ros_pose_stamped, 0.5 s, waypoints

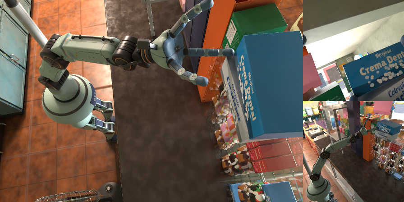R 646 -372 1740, 76 -43 49, 11 -65 -75, 142, tips 0 -83 146, 72 42 146, -72 41 146. Camera 516 -620 2121, -3 37 -93, 98 -15 -10
pose: {position: {x: 0.6460, y: -0.3722, z: 1.7399}, orientation: {x: -0.359, y: 0.356, z: -0.834, w: 0.221}}
gripper: {position: 0.1421}
thumb: {thumb_x: 0.0000, thumb_y: -0.0832, thumb_z: 0.1464}
index: {index_x: 0.0720, index_y: 0.0419, index_z: 0.1462}
middle: {middle_x: -0.0718, middle_y: 0.0413, middle_z: 0.1463}

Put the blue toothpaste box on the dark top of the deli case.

pose: {position: {x: 0.6203, y: -0.3863, z: 1.7396}, orientation: {x: -0.351, y: 0.363, z: -0.838, w: 0.207}}
thumb: {thumb_x: 0.0000, thumb_y: -0.0833, thumb_z: 0.1463}
index: {index_x: 0.0726, index_y: 0.0412, index_z: 0.1459}
middle: {middle_x: -0.0679, middle_y: 0.0376, middle_z: 0.1480}
